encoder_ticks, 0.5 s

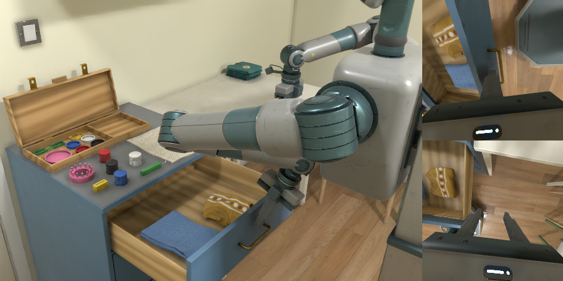R joints 96 68 -109 125 -96 77 -122, 465 -368 881, 0 1 -100, -1 -100 -1, 66. L joints 73 -1 -125 134 49 -101 54, 313 37 741, 34 17 -92, -94 4 -34, 0. Torso joints 693. Base. Camera -197 928 1548, 55 -70 -46, -78 -62 1
3143,2826,803,3474,956,2927,654,66,2876,2038,621,3576,2604,894,2661,0,693,0,0,2048

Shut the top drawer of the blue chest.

3143,2826,803,3473,956,2926,654,66,2911,2073,628,3541,2591,941,2602,0,693,0,0,2048
